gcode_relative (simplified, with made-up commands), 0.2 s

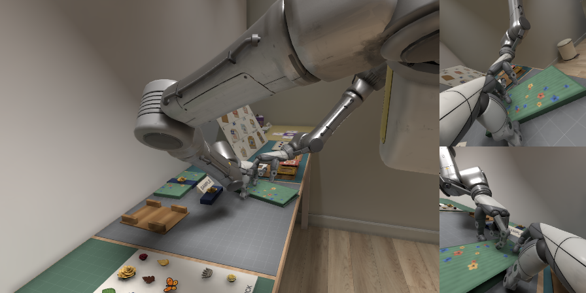R 532 -331 17, 14 50 -85, 84 39 37, 13, tips 16 31 123, 17 74 124, 7 47 80, -11 44 71. L 526 -256 14, 0 -27 -96, -4 96 -27, 25, tips 15 -24 121, 16 -84 124, 7 -47 80, -11 -44 71. Camera 97 541 426, 55 -79 -27, -83 -56 -4

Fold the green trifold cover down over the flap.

T1 G91 G1 X-0.6 Y-2.9 Z0.0 A0.0 B0.0 C0.0 S9.8
T1 M100 (thumb) -0.5 -1.0 0.5
T2 G91 G1 X1.2 Y1.9 Z0.6 A0.0 B0.0 C0.0 S7.5
T2 M100 (thumb) -0.1 1.1 0.6
T2 M100 (index) 0.0 1.3 0.1
